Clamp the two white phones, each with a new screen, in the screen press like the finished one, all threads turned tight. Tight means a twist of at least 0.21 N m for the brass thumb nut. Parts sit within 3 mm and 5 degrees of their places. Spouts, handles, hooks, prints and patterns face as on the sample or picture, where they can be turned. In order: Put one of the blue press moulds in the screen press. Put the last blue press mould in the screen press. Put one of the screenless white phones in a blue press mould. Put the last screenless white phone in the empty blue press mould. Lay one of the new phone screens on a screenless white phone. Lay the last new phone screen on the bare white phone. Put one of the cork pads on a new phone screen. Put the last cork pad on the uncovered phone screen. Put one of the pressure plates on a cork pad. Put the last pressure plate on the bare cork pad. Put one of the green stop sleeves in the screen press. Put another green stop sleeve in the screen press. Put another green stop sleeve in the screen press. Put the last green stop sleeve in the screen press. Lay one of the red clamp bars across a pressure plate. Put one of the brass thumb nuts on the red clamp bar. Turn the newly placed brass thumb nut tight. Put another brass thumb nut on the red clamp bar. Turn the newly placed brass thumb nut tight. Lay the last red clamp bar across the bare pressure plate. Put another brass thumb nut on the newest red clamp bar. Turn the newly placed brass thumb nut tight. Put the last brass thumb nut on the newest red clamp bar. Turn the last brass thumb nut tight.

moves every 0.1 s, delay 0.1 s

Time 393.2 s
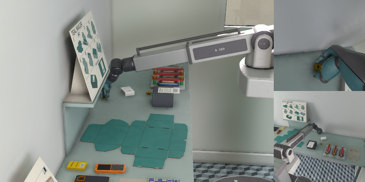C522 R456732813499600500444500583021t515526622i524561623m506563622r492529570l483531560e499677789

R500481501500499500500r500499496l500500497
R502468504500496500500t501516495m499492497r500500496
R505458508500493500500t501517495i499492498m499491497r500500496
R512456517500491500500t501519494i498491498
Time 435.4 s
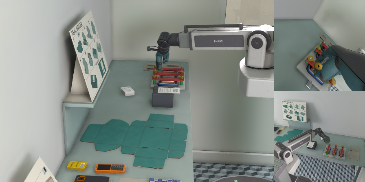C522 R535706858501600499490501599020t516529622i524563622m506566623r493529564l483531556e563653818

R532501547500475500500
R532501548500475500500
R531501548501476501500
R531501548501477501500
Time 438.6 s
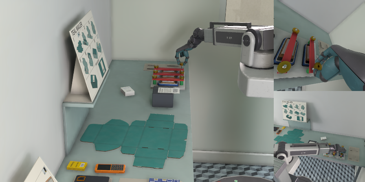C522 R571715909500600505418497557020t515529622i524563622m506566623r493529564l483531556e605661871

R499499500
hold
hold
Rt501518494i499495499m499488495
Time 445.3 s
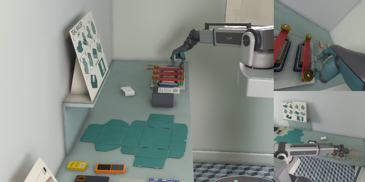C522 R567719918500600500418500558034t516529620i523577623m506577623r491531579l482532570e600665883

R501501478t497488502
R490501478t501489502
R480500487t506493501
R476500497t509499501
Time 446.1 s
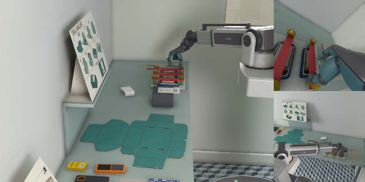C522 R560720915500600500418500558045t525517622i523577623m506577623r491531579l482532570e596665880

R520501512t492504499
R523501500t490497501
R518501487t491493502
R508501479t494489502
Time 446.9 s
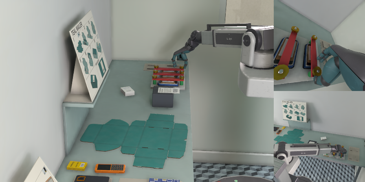C522 R566720910500600500418500557052t506511622i523577623m506577623r491531579l482532570e602665875

R481501516t508507499
R491500523t501510498
R506499522t496509499
R517500517t492506499
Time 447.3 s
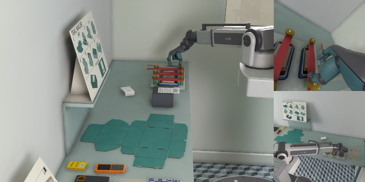C522 R560720915500600500418500558045t524517622i523577623m506577623r491531579l482532570e596665879

R522501506t490500500
R521501494t491494501
R512501483t494491501
R504500477t497490502
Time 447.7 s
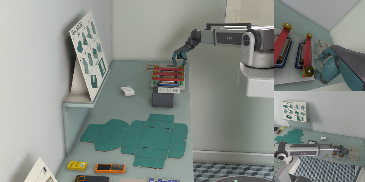C522 R569720915500600500418499557040t510523621i523577623m506577623r491531579l482532570e603665880

R503500479t501492501
R505500484t505496501
R504500492t504500500
Rt504502500
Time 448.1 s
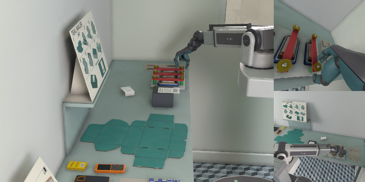C522 R571720909500600500418499557047t513515622i523577623m506577623r491531579l482532570e605665873

hold
R499500500
R499500501
R495500505500500499500t500501500
R490501508
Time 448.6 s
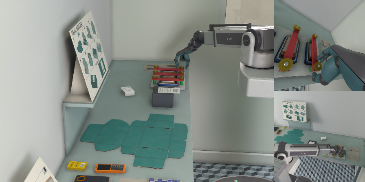C522 R571720909500600500418500557045t515517622i523577623m506577623r491531579l482532570e605665873

R483501502
R479500496
R477500500
R478501509t501508499
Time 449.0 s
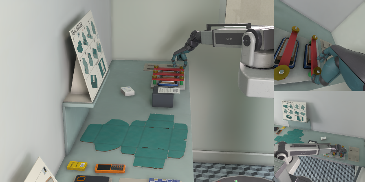C522 R566720910501600500418501557050t514512623i523577623m506577623r491531579l482532570e600665875

R487500518t499509499
R498500523t496509499
R510500523t495506499
R518500518t494502499
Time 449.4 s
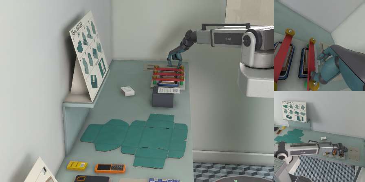C522 R560720915501600500418501557041t520521622i523577623m506577623r491531579l482532570e595665880

R522499504t497498500
R522499489t500496501
R514500477t501496501
R504500473t501500500i500499500m500498500
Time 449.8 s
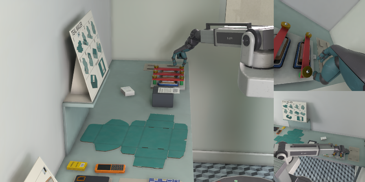C522 R570720917500600500418500557042t514520622i523577623m506577623r491531579l482532570e604665879

R500500479t501505500i500495500m500495500
R502500487t501501500m500495500
Rt501499500m500495500
R500500498i500497500m500495500
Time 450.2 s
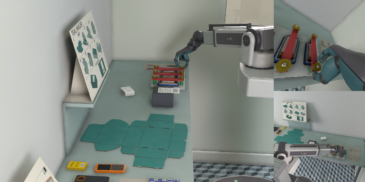C522 R571720909500600501418500557036t515522622i523573623m506573623r491531579l482532570e605665874

Ri500497500m500495500
Ri500497500m500495500
Ri500497500m500495500
Ri500496500m500495500
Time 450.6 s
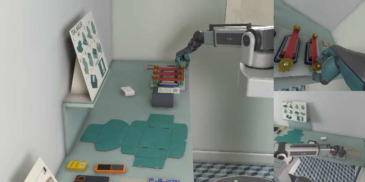C522 R571720909500600500418500557034t515519622i523569623m506567623r491531579l482532570e605664873

R499500500m500500499
Ri500496500m500501499
Ri500496500
Ri500496500
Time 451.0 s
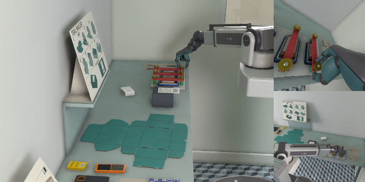C522 R571720909500600500418500557032t515519622i523566623m506567623r491531579l482532570e605664873

Rt500505500i500499500m500498500r500500499
Rt501515497i499494498m500493498r500499497l501500498
Rt502526493i498489497m499488496r500499496l501499496
Rt503529489i498485495m499486494r500499496l502499496
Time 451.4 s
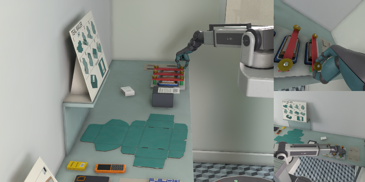C522 R571720909500600500418500557023t516527621i523564623m506566622r491531577l482532569e605664873

R500499500500503500500t502524490m499486494r500499496l502499496
R499499500500516500500t502525490i498483496m500484494r500499496l502500496
R499500500500531500500r500499496l501499496
R499499500500539500500r500499496l501499496
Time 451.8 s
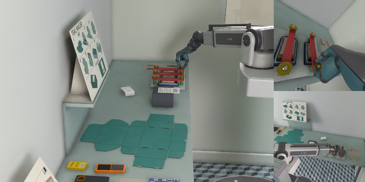C522 R571720909500600500428500569020t515529621i524562623m506565622r492530573l484531563e604664871

R499500500500541499500t503525489m499483493r500499496l500499496
R499500500500541499500
R500500500500541499500t505526489i497486496r500499496
R500500500501541499500r500499496l500501499
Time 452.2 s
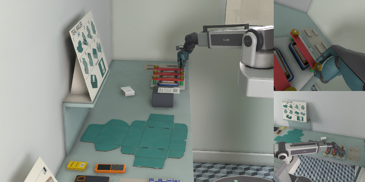C522 R571720909500600499477501597019t514528621i524561623m507565623r492528569l484530559e595664863

R500500500501541499500
R500500500500541499500
R500500500500541499500r500500497l500501499
R500499500500541499500
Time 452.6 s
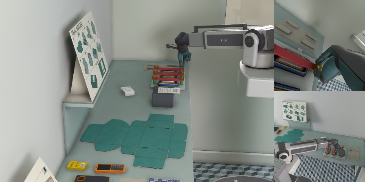C522 R571720910499600500534501594020t515528621i523561623m507564623r492528567l483531558e581665862

R500499500500541499500
R499500499499541499500
R500500499499541499500
R500499499499541499500t508527489r500501498
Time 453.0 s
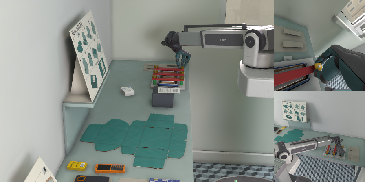C522 R571720910500600500584500553019t512528621i523561622m507565623r492528565l483531556e565665873

R500499499500540499500
R500499498500531499500t510527488i498488496m498482491
R500499497499521500500
R500500497499515500500
